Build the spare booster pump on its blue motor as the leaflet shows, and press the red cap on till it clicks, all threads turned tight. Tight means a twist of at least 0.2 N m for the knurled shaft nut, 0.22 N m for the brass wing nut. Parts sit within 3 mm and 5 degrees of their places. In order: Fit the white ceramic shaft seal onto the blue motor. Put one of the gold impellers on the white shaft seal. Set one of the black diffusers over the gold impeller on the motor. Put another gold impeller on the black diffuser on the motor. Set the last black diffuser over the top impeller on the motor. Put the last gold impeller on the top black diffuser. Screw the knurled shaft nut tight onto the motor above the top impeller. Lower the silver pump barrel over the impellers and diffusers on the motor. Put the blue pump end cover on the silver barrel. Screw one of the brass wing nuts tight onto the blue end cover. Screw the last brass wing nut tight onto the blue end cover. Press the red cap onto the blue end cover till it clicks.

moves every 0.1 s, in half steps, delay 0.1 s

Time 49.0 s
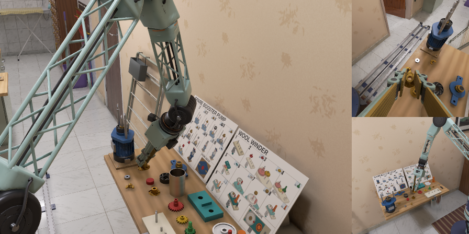C524 R466683565456581539567500574023e471508491

R466426581504516502500
R467428579504516502500
R466426581504516502500
R463428582504518502500
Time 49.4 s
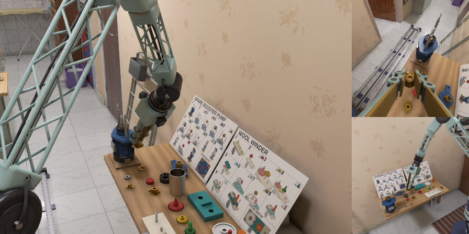C524 R459668583461581544575501566023e457500490

R464430585503518499500
R463436587503516499500
R461442590504516500500
R460452594504518500500
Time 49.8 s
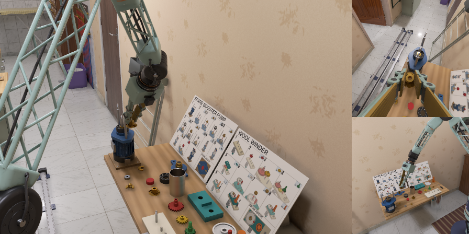C524 R450652603467581548583500556023e445496490

R458462597504518502500
R456480601504518500500
R456502601504516500500
R460530587504514500500
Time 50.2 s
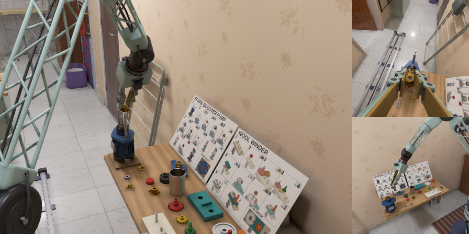C524 R442647622473582551589501546023e436499498

R473550567506512501500
R485554540506508501500
R495546515
R499526502
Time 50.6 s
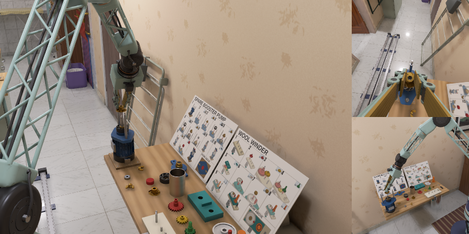C524 R436656634476581554592500540023e434506507

hold
hold
hold
R502514501
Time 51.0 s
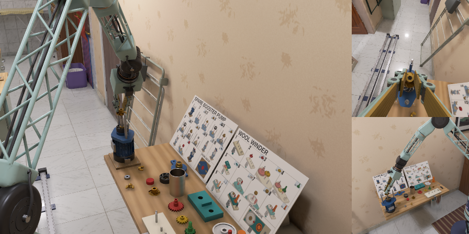C524 R436659634476580555592500540023e434507508

R503524499
R502528501
R500522500
R500518500
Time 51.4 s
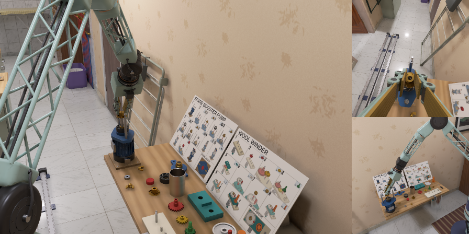C524 R436663634476580555592500540023e435510510

R500518500
R499520497
R501524498501500498500
R500526500
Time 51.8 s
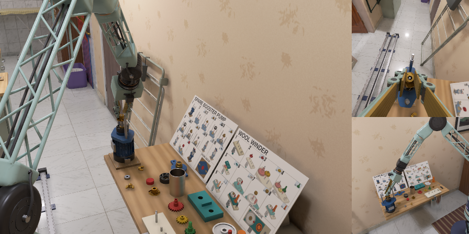C524 R436668634476580555592500540023e436512512

R500526500
R500526500
R503524499
R503518499
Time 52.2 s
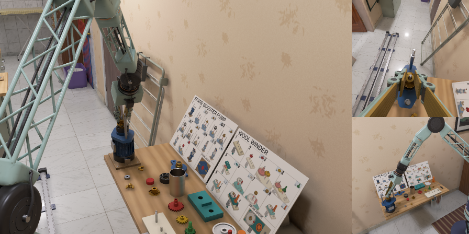C524 R436674634476580555592500540023e437515515

R500514500
R500508500
hold
hold
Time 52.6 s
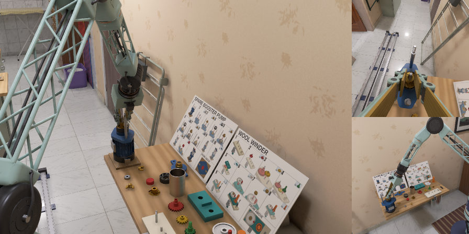C524 R436675634476580555592500540023e437516516

R500500500
hold
hold
hold
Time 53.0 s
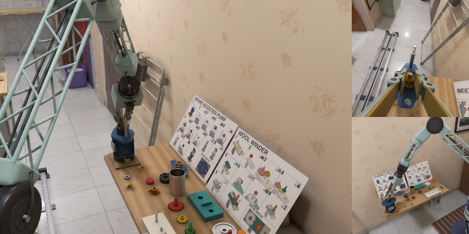C524 R436675634477580555592499540023e437516516

R500500500500500500523
hold
hold
hold
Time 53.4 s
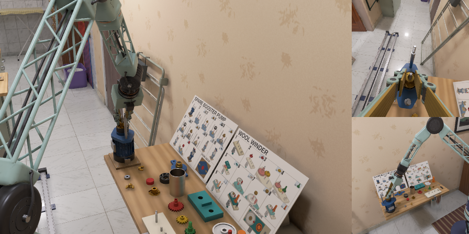C524 R436675634477580555592500540039e437516516

hold
hold
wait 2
R509494480
R521486457
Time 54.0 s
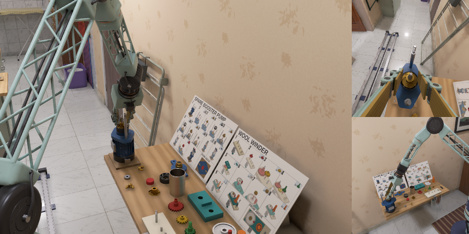C524 R437675631477580555592499540046e437515515

R537476431
R549480415
R560490407
R565504407499500502532
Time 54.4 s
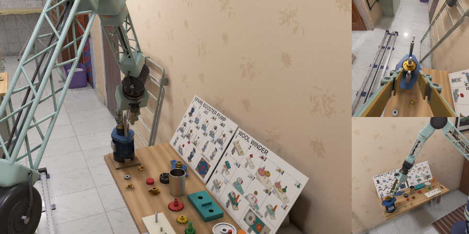C524 R448671614477579556592498539046e443507505

R572524415
R576538423
R578554435
R579564442
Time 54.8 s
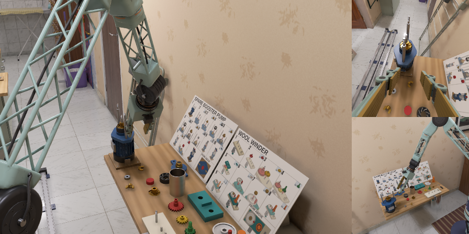C524 R463678599477579557592499539078e456508500

R578572453499500502500
R575578458
R574580462
R572580466
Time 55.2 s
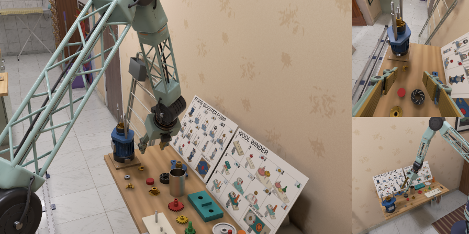C524 R481696589475579557592500540078e473520503

R565578471501502498500
R555576478
R536562486
R520546496
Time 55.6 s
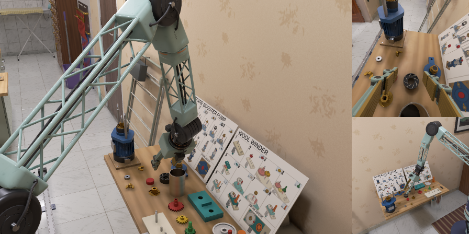C524 R491710585475578557592500540078e487533505

R506524501
hold
hold
hold
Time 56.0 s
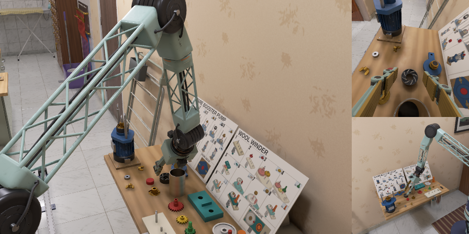C524 R491713585476578557592500539078e488535507

R499516506500500500500
R496532513
R494546517
R493544514
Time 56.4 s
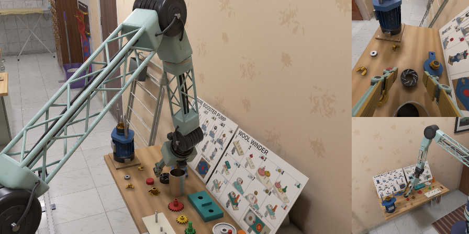C524 R490720588476579557592500539078e489540510

R497532512
R497520507
R499508502
R500502500
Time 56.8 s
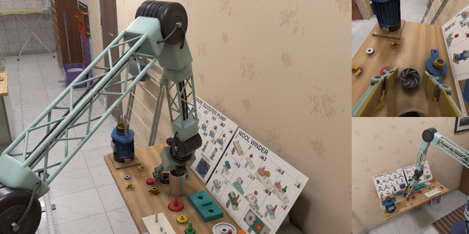C524 R490724589476578557592500539078e490545513

hold
hold
R500500500500500500475
hold
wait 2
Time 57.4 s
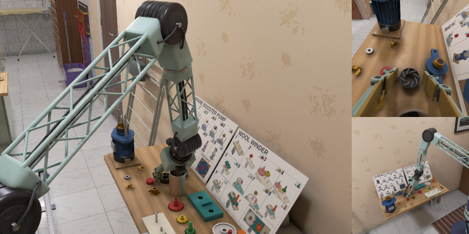C524 R490724589476578557592500539075e490545513

hold
hold
hold
R500500500500500500493
R500500500500500500504
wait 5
R497480507
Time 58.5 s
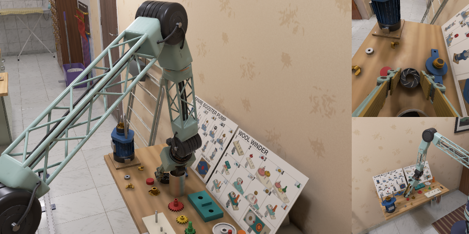C524 R490724589476578557592500539059e490545513

R492456516
R484430532
R479418548
R474412559
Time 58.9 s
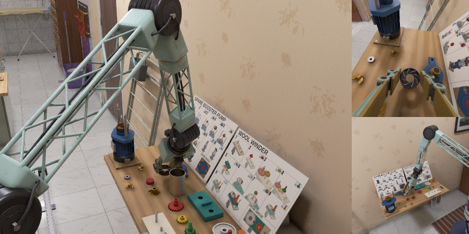C524 R487711596476578557592500539059e482535511

R472412564
R473414567
R473414567
R472414568
